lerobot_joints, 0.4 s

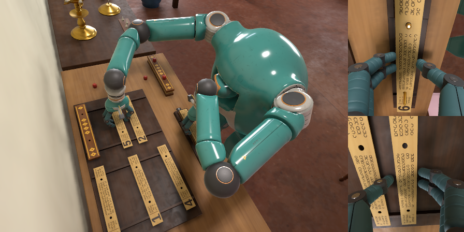R joints 98 47 -66 87 -99 90 -119, 559 -102 26, 3 1 -100, 100 1 3, 42, tips 0 -30 146, 12 29 146, -12 29 146. L joints 97 43 -68 139 -96 97 -66, 285 54 43, 1 1 -100, -100 3 -1, 32, tips 0 26 145, 12 -24 146, -12 -24 146. Torso joints 399. Base. Camera 644 445 793, -33 -51 -80, -91 41 11
{"right_j1.pos": 97.5, "right_j2.pos": 46.6, "right_j3.pos": -65.8, "right_j4.pos": 87.1, "right_j5.pos": -98.7, "right_j6.pos": 89.9, "right_j7.pos": -119.4, "right_grip.pos": 34, "right_thumb_x.pos": 0.0, "right_thumb_y.pos": -30.5, "right_thumb_z.pos": 145.7, "right_index_x.pos": 11.5, "right_index_y.pos": 28.9, "right_index_z.pos": 146.3, "right_middle_x.pos": -11.5, "right_middle_y.pos": 28.9, "right_middle_z.pos": 146.4, "left_j1.pos": 97.3, "left_j2.pos": 42.6, "left_j3.pos": -68.3, "left_j4.pos": 138.7, "left_j5.pos": -96.4, "left_j6.pos": 97.3, "left_j7.pos": -65.7, "left_grip.pos": 26, "left_thumb_x.pos": 0.0, "left_thumb_y.pos": 25.8, "left_thumb_z.pos": 145.2, "left_index_x.pos": 11.5, "left_index_y.pos": -23.9, "left_index_z.pos": 146.2, "left_middle_x.pos": -11.5, "left_middle_y.pos": -23.6, "left_middle_z.pos": 146.3, "t1.pos": 399.0, "forward.pos": 0.0, "left.pos": 0.0, "turn_left.pos": 0.0}

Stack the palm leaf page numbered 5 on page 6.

{"right_j1.pos": 97.2, "right_j2.pos": 46.5, "right_j3.pos": -66.0, "right_j4.pos": 87.0, "right_j5.pos": -99.0, "right_j6.pos": 89.5, "right_j7.pos": -119.5, "right_grip.pos": 34, "right_thumb_x.pos": 0.0, "right_thumb_y.pos": -30.5, "right_thumb_z.pos": 145.8, "right_index_x.pos": 11.5, "right_index_y.pos": 28.4, "right_index_z.pos": 146.2, "right_middle_x.pos": -11.5, "right_middle_y.pos": 28.4, "right_middle_z.pos": 146.3, "left_j1.pos": 97.0, "left_j2.pos": 42.6, "left_j3.pos": -68.6, "left_j4.pos": 138.6, "left_j5.pos": -97.0, "left_j6.pos": 97.2, "left_j7.pos": -65.8, "left_grip.pos": 14, "left_thumb_x.pos": 0.0, "left_thumb_y.pos": 21.3, "left_thumb_z.pos": 144.4, "left_index_x.pos": 11.5, "left_index_y.pos": -20.4, "left_index_z.pos": 145.5, "left_middle_x.pos": -11.5, "left_middle_y.pos": -20.5, "left_middle_z.pos": 145.5, "t1.pos": 398.8, "forward.pos": 0.0, "left.pos": 0.0, "turn_left.pos": 0.0}
